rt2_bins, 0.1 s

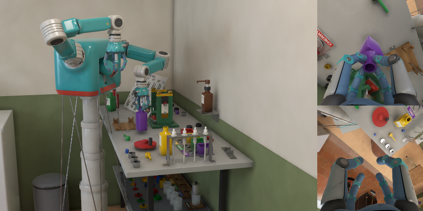R 305 -353 418, -1 0 -100, 48 -88 0, 41, tips 0 -27 124, 27 0 123, 0 27 123, -27 0 123. L 305 24 146, -1 0 -100, -77 -64 1, 21, tips 0 17 122, 18 0 122, 0 -17 122, -17 0 122. Base. Camera 1046 -2142 646, -28 94 -21, 96 28 0

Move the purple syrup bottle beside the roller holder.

0 128 128 128 128 128 128 173 128 128 128 128 128 128 128 128 128 128 128 128 128 128 124 128 128 128 243 128 128 128 128 128 128 128 128 128 128 128 128 128 128 128
